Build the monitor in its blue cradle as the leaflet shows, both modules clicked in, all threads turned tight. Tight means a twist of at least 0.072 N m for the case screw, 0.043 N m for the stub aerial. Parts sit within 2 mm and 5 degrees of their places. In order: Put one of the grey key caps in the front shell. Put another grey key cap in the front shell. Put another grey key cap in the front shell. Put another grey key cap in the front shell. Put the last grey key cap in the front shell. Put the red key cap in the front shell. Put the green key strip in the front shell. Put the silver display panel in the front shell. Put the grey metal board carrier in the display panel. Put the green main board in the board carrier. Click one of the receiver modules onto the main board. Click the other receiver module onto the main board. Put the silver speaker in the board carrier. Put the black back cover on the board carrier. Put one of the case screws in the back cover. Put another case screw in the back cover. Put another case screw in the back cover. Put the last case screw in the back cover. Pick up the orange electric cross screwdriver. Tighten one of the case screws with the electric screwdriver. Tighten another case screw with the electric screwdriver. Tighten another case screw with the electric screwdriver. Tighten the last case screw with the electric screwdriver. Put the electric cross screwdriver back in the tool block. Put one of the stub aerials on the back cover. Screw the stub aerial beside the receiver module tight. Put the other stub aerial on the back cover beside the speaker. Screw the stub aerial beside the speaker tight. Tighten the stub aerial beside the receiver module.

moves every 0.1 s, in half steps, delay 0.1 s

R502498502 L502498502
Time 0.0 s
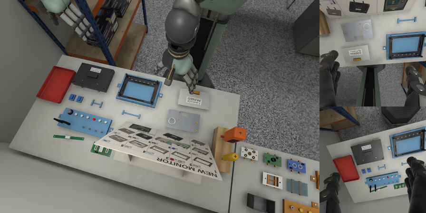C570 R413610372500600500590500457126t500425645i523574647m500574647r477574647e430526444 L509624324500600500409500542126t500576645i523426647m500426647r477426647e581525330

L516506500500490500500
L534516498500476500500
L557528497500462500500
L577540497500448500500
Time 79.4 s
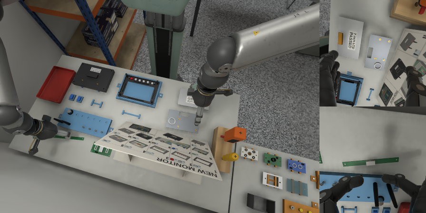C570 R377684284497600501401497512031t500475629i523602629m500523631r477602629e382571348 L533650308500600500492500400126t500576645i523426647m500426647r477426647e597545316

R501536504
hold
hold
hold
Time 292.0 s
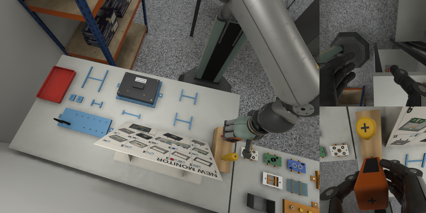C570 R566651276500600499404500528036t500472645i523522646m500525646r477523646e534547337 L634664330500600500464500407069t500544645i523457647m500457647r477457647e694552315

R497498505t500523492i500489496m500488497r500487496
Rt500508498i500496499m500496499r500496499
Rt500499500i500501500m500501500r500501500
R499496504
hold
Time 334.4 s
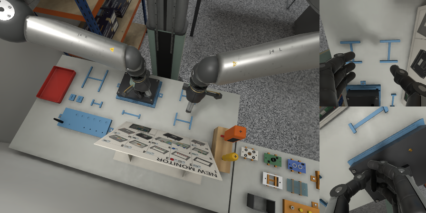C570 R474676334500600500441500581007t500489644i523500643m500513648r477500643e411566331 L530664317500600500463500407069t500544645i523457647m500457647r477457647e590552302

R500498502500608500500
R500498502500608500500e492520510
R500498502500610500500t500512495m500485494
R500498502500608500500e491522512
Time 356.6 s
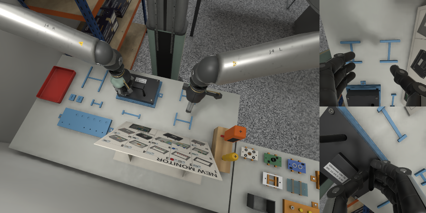C570 R452675340500600500423500436008t500485644i523505645m500510647r477504645e394557337 L530664317500600500463500407069t500544645i523457647m500457647r477457647e591552302

R498498502500450500500t500508497
R498498502500456500500m500492497
R498498502500476500500
R498500502500494500500
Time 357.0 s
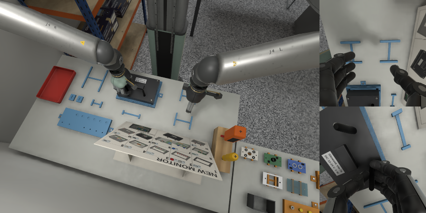C570 R452675340500600500444500417008t500485644i523504645m500510647r477502645e395555335 L531664317500600500463500407069t500544645i523457647m500457647r477457647e591552302

R498500502500512498500
R498498502500550498500
R498498502500588500500
R498500500500604500500
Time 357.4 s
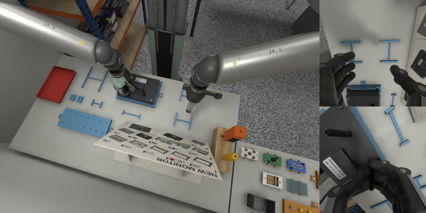C570 R452675340500600500418500442007t500485644i523504645m500510647r477502645e393558337 L530664317500600500463500407069t500544645i523457647m500457647r477457647e591552302

R500498500500606500500
R500498500500606500500
R500500500500604500500e489520513
R500498500500604500500t500507498m500490496
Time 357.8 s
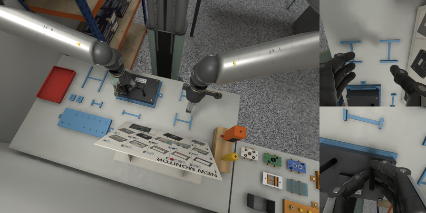C570 R452675340500600500402500519007t500485644i523504645m500510647r477502645e390564341 L530664317500600500463500407069t500544645i523457647m500457647r477457647e591552302

R500498500500606500500
R500498498500608500500
R500498498500606500500
R500498498500608500500
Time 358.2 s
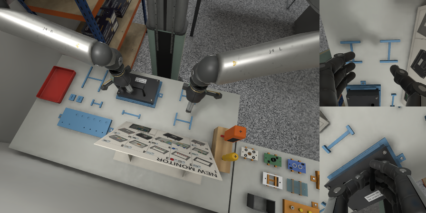C570 R452675340500600500446500584007t500486644i523504645m500511647r477502645e387570345 L530664317500600500463500407069t500544645i523457647m500457647r477457647e591552302

R500498498500606500500e495518513
R500500498500604500500t500505498m500487495
R500500498500606500500
R500498498500608500500m500487495
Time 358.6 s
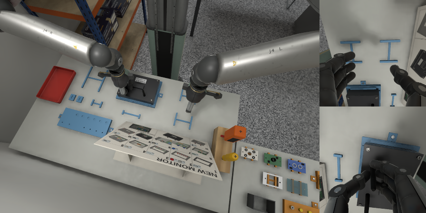C570 R452675341500600501533499594007t500487644i523504645m500512648r477502645e385574349 L530664317500600500463500407069t500544645i523457647m500457647r477457647e590552302

R502498498498608500500
R501500496498608500500t500504499e500514508
R499498496500608500500e503494495
R499498496500608500500
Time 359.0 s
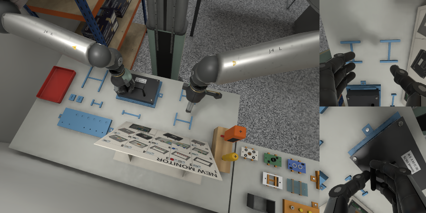C570 R452675341500600501587500550007t500487644i523504645m500512648r477502645e385577350 L530664317500600500463500407069t500544645i523457647m500457647r477457647e590552302

R499500496500608500500m500486494e499508506
R499500496500606500500e501494496
R499498496500606500500
R497498497500608500500e500502502
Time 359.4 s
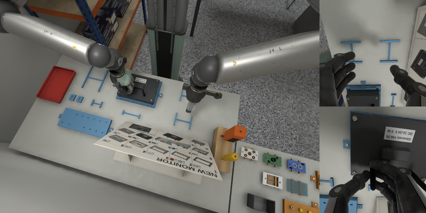C570 R452675341500600501596500471007t500486645i523504645m500511647r477502645e385578351 L530664317500600500463500407069t500544645i523457647m500457647r477457647e590552302

R497500497500606502500t500505498i500498500m500486495r500499500e503492493
R497500497500606502500
R497498497500606500500e496510509
R496500499498608500500
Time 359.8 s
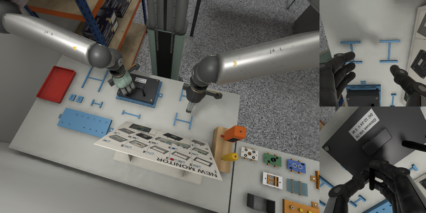C570 R453675340500600501545501411007t500485645i523502645m500510647r477501645e385578352 L531664317500600500463500407069t500544645i523457647m500457647r477457647e590552302

R496500499498600500500
R496498499500562500500t500508497m500489495
hold
hold
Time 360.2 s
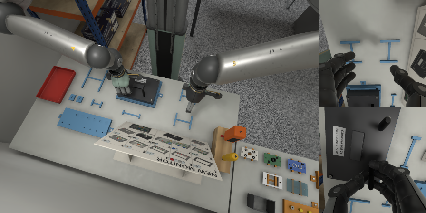C570 R452675340501600500498500400007t500484645i523502645m500509647r477501645e384581354 L530664317500600500463500407069t500544645i523457647m500457647r477457647e591552302

hold
Rt500504499m500494498
Rt500501500m500500501
R498500500498494500500t500499500i500501500m500501500r500501500
R498500500498484500500
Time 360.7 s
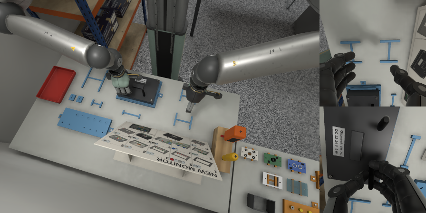C570 R452675340500600500499500400009t500483646i523502645m500510648r477501645e384581354 L530664317500600500463500407069t500544645i523457647m500457647r477457647e590552302

R498500500500448500500t500499499i500502500m500501499r500502500e504486489
R498500502500412500500i500502500m500502499r500502500
R500498502498394500500t500496499i500506500m500505499r500506500
R501498504500392500500t500496500i500510501m500506500r500510501e506478482
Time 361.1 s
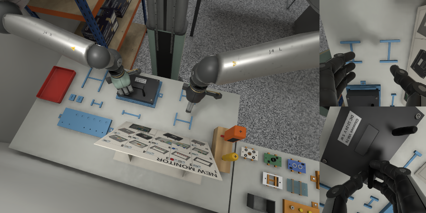C570 R452676340500600500553500415013t500481645i523505644m500512647r477504645e384578352 L530664317500600500463500407069t500544645i523457647m500457647r477457647e590552302

R500498502500390500500t500498500i500510502r500511502
R500498502500392500500t500501500m500502500
R501498504500390500500t500502500i500504501e504478483
R498500502498392500500t500503500r500502500
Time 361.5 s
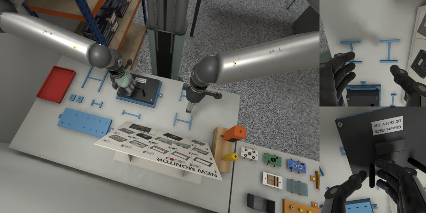C570 R452675340500600501598500481018t500480645i523515646m500516647r477514646e386573348 L530664317500600500463500407069t500544645i523457647m500457647r477457647e590552302

R500500502498390498500e508474482
R500498502500392500500r500501500
R500498502500392500500
R500498502500394500500
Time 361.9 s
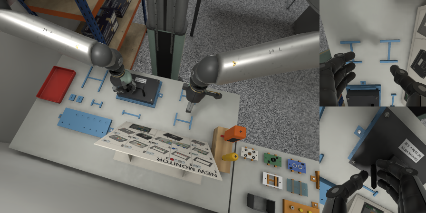C570 R452675340500600500580500560016t500482645i523516646m500516647r477515646e388568344 L530664317500600500463500407069t500544645i523457647m500457647r477457647e591552302

R499498504500392500500e512472481
R499500504500390500500
R498498502500390498500
R498498502500392498500e511472485
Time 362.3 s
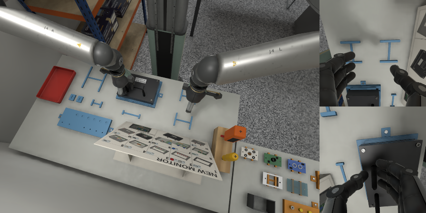C570 R452675340500600500510500600016t500482645i523516646m500516647r477516646e390563340 L530664317500600500463500407069t500544645i523457647m500457647r477457647e591552302

R500498502498394500500
R500500502498392500500e505494495
R500500502500392500500e496502501
R498500502500390500500e495504503
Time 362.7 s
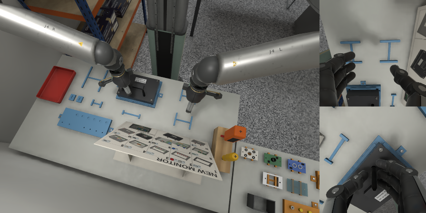C570 R452676340500600500434499575016t500482645i523516646m500516647r477516646e392560338 L531664317500600500463500407069t500544645i523457647m500457647r477457647e591552302

R498498502498390498500
R498498502498392498500e497498503
R500498502500392500500e500496498
R500500502500394500500e498506502
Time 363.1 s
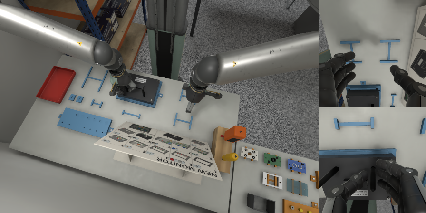C570 R452675340500600500400500492016t500482645i523516646m500516647r477516646e392560338 L530664317500600500463500407069t500544645i523457647m500457647r477457647e590552302

R500498500498392500500
R498498502500398500500
R498498502500438500500
R498500502500478500500
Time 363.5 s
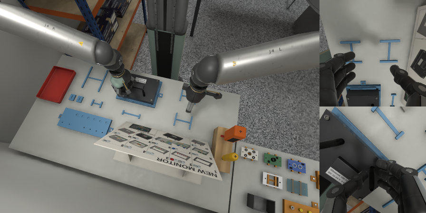C570 R452675340500600500421500439016t500482645i523516646m500516647r477516646e394558337 L530664317500600500463500407069t500544645i523457647m500457647r477457647e591552302

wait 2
Rt500501500i500499500m500498500r500499500
Rt500505500i500496500m500495500r500496500
Rm500495500
Rt500499500i500495500m500494500r500496500
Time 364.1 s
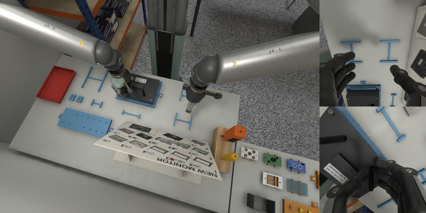C570 R452675340500600500421500438012t500484645i523514646m500514647r477514646e394558337 L530664317500600500463500407069t500544645i523457647m500457647r477457647e591552302

Ri500495500m500494500r500496500
R498500502i500495500m500499500r500496500
Ri500495500r500495500
Ri500495500r500495500
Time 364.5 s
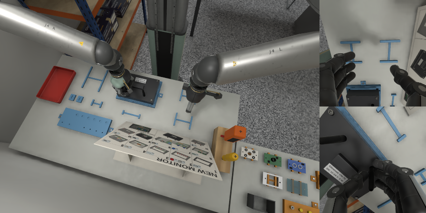C570 R452675340500600500421500438011t500482645i523507647m500511647r477508646e394558337 L530664317500600500463500407069t500544645i523457647m500457647r477457647e591552302

Rt500501500i500500499m500498499r500501500
Rt500505498i500500499m500496498r500500499
Rt500508497i500498499m500494498r500498499
Rt500509497i500497499m500493498r500497499
R500498502500494498500r500497499
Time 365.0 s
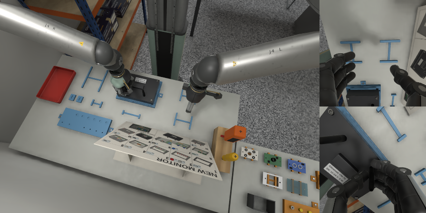C570 R452676340500600500421500438008t500485644i523505646m500511647r477506646e394558337 L530664317500600500463500407069t500544645i523457647m500457647r477457647e591552302

R500498502500470498500i500498499m500492497
R498498502500450500500m500491497
R498500502498456500500
R498500500498476500500
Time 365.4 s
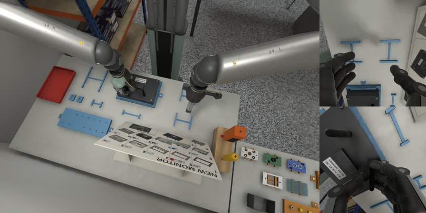C570 R452675340500600500439500421007t500485644i523503645m500511647r477504645e395556336 L530664317500600500463500407069t500544645i523457647m500457647r477457647e591552302

R498498502500494500500
R498498502500512500500
R498500500500550500500
R498500500500588500500
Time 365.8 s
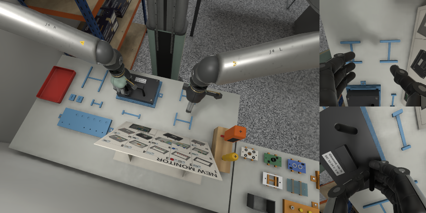C570 R452675340500600500437500422007t500485644i523503645m500510647r477504645e394557336 L530664317500600500463500407069t500544645i523457647m500457647r477457647e591552302

R500498502500606500500
R500498502500606500500
R500500502500606500500
R500500500500606500500
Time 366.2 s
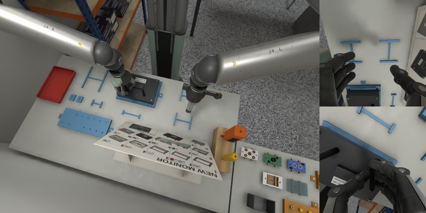C570 R452675340500600500401500489007t500486644i523503645m500511647r477504645e390563340 L530664317500600500463500407069t500544645i523457647m500457647r477457647e591552302

R500498500500606500500
R500498500500606500500i500499500m500490496r500499499
R502500500500608500500
R502500500500606500500r500499500e494518512
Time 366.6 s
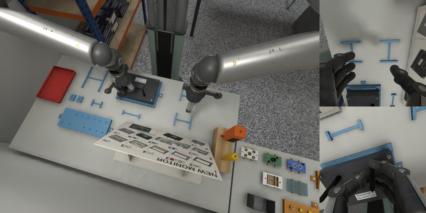C570 R452675340500600500424499565007t500486644i523502645m500511648r477503644e387569345 L530664317500600500463500407069t500544645i523457647m500457647r477457647e591552302

R502498500500606500500m500489496
R502498500500606500500
R500498498500606500500
R500498498498606500500t500505498m500488495
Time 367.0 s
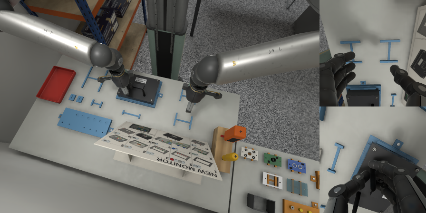C570 R452676340500600501494499600007t500487644i523502645m500512648r477503645e386574348 L530664317500600500463500407069t500544645i523457647m500457647r477457647e591552302

R502500498498608500500
R502500498500606500500m500487495e496516511
R501498496500606500500e497508507
R499498496500606500500t500504499e502496498
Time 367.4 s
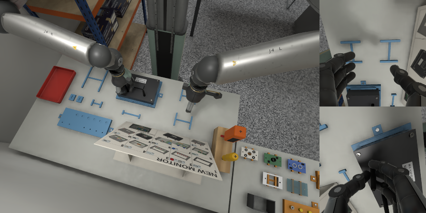C570 R452676341500600501568499573007t500487644i523502645m500512648r477503645e385578351 L530664317500600500463500407069t500544645i523457647m500457647r477457647e591552302

R499498496498608500500
R499498496498606500500e502496498
R499500496500608500500e503492495
R499500494500606500500
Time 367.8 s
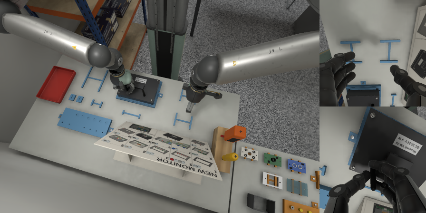C570 R452675341500600501600500491007t500487644i523502645m500512648r477503645e385577350 L530664317500600500463500407069t500544645i523457647m500457647r477457647e590552302

R497500497500608500500m500487495e500500500
R497500497500606500500t500506498i500499500m500487495r500499500e501494496
R497500497500606502500
R495500497500606502500e500498498
